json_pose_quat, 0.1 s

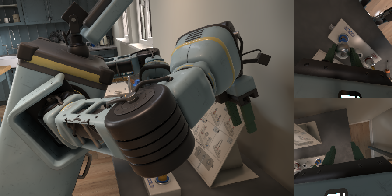R 464 -360 315, 29 -7 -95, 1 -100 8, 48. L 323 -113 143, 0 0 -100, -46 89 0, 41. Base. Camera 118 -865 570, 22 93 -29, 97 -25 -7
{"right": {"position": [0.464, -0.360, 0.315], "rotation": [0.039, 0.988, 0.012, 0.147], "gripper": 0.048}, "left": {"position": [0.323, -0.113, 0.143], "rotation": [0.003, -0.237, 0.972, 0.002], "gripper": 0.041}, "base": [0.000, 0.000, 0.000]}

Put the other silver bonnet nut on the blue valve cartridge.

{"right": {"position": [0.464, -0.359, 0.315]}, "left": {"position": [0.324, -0.113, 0.135], "rotation": [0.003, -0.237, 0.971, 0.001], "gripper": 0.031}}
